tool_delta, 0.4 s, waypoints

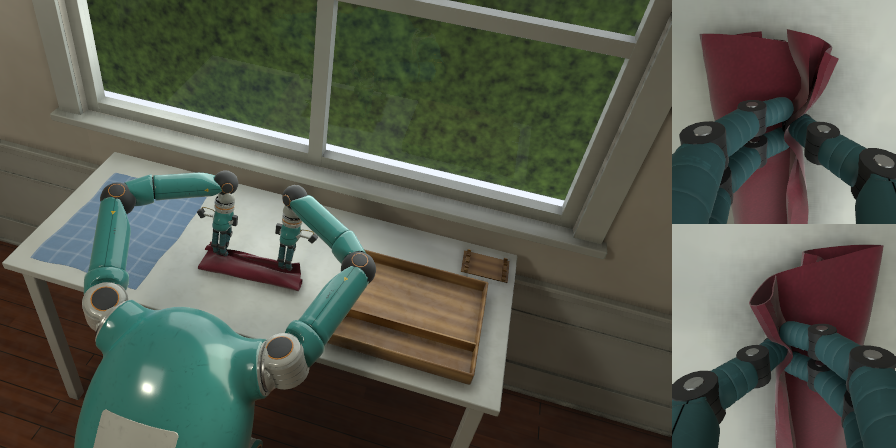R -41 1366 1322, -6 98 -19, -26 -20 -94, 0, tips 0 -6 146, 12 5 146, -12 6 147. L -244 1364 1364, -6 98 -21, 26 21 94, 0, tips 0 11 145, 12 -2 147, -12 -1 147. Base. Camera 1403, 5 67 74, 100 -8 0

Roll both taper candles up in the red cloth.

R500491498500500500531t500482500i500518500m500517500 L499509498500500500531t500513500i500479500m500478500 B500500500
